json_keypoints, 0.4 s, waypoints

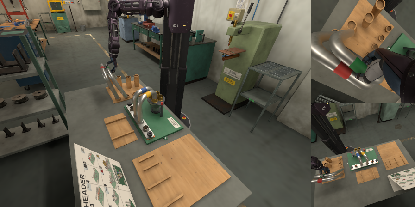R 233 -558 256, 34 -72 -60, -24 56 -80, 28, tips 13 19 104, 17 60 105, 3 60 106, -10 60 103, -23 59 92. Base. Camera 1316 -134 741, -80 -3 -60, -4 100 1
{"arm": {"points": [192.6, -471.3, 328.3, 238.6, -571.3, 274.9, 227.4, -544.8, 236.9], "thumb": [12.8, 19.4, 104.1], "index": [17.0, 59.7, 105.3], "middle": [2.8, 59.8, 105.8], "ring": [-10.4, 60.3, 102.6], "little": [-23.3, 59.0, 92.0]}, "base": [0.0, 0.0, 0.000]}

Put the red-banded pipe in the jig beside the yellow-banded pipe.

{"arm": {"points": [166.2, -435.2, 339.2, 217.4, -535.6, 294.8, 210.5, -521.0, 266.1], "thumb": [14.9, 43.1, 96.2], "index": [16.8, 44.2, 100.6], "middle": [3.7, 49.4, 102.2], "ring": [-10.7, 56.2, 101.9], "little": [-23.4, 56.8, 91.7]}, "base": [-0.4, -0.4, 0.001]}
